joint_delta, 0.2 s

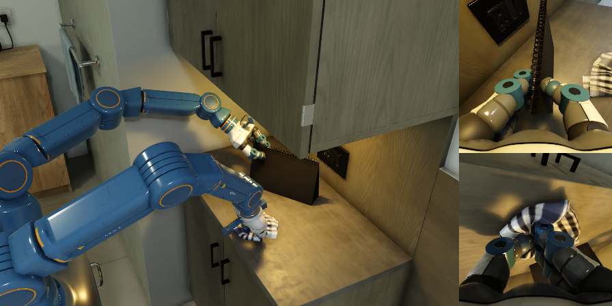R joints -2 58 7 83 -20 22 -78, 621 -21 26, 33 33 -88, -17 94 29, 0, tips 0 -11 114, 17 4 118, -17 4 118. L joints 28 69 43 48 -15 39 20, 755 189 126, 58 -56 -59, -75 -66 -11, 8, tips 0 18 117, 15 -10 121, -15 -14 119. Torso joints 82. Camera 147 -874 862, 36 77 -52, 90 -43 -1

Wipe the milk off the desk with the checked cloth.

R523520511458496526476500t500507496i498489493m502492495 L498505499493499501499492t500495499i500501498m500504499
